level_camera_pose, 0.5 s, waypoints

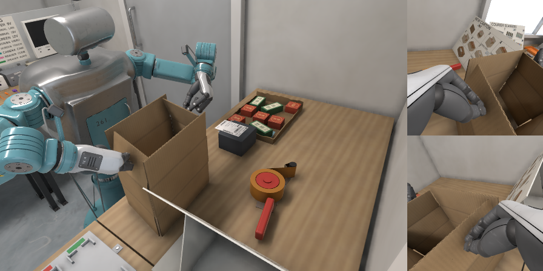R -224 394 490, 10 61 78, 93 22 -30, 0, tips 15 39 125, 21 49 125, 4 50 125. L -79 394 710, -68 61 -41, -64 -22 74, 0, tips 15 -39 125, 17 -50 125, 6 -44 69. Base. Camera 645, -4 57 82, 100 6 0
R444598372510561578593522470000t500500500i500500500m500500500 L480598427432561459436478574000t500500500i500500500m500500500 B500500500

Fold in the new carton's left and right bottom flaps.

R452611385491587549586532460000t500505498i500499500m500499499 L472612415451586488429469563000t500497499i501500499m500500501
